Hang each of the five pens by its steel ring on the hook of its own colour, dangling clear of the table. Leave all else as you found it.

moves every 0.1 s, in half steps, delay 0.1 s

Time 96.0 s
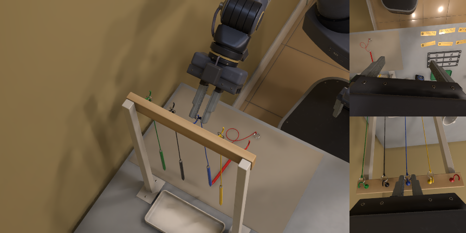C560 R496744387460564435585500448017e548733494 L588777398500600500575500434110e657711435

hold
hold
hold
hold
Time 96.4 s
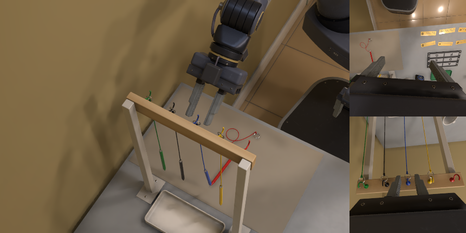C560 R496744387460564435585500448034e548733494 L588777398500600500575500434110e657711435

hold
hold
hold
hold
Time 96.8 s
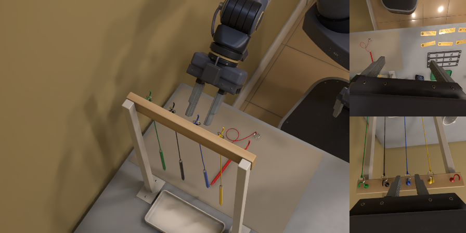C560 R496744387460564435585500448034e548733494 L588777398500600500575500434110e657711435

hold
hold
hold
hold
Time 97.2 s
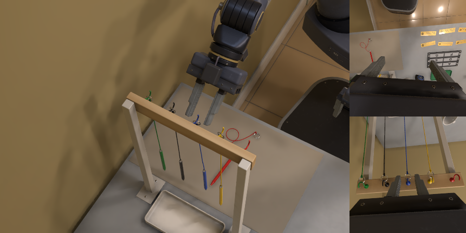C560 R496744387460564435585500448034e548733494 L588777398500600500575500434110e657711435

hold
hold
hold
hold
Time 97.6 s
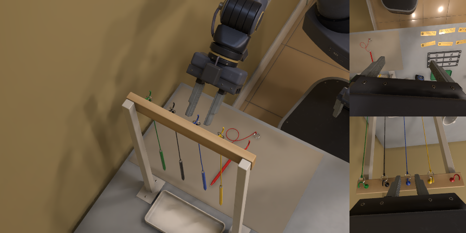C560 R496744387460564435585500448034e548733494 L588777398500600500575500434110e657711435

hold
hold
hold
hold
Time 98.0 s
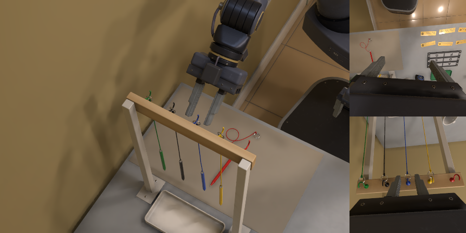C560 R496744387460564435585500448034e548733494 L588777398500600500575500434110e657711435

hold
hold
hold
hold
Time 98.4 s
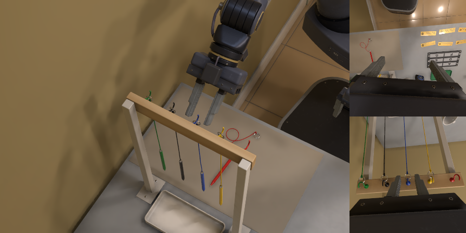C560 R496744387460564435585500448034e548733494 L588777398500600500575500434110e657711435

R508500512
R516504523500498500500
R523514538502494499500
R534528550507488496500
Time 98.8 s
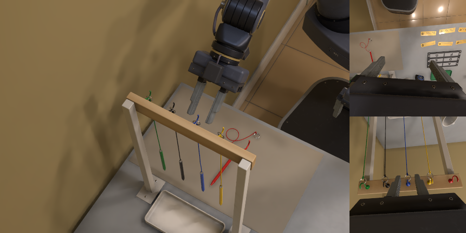C560 R498745390461564434586500449034e546728502 L588777397500600500575500434110e657711435

R542548558511482495500e477482571
R545564560514476493500
R545576560516472492500
R544580559516472492500
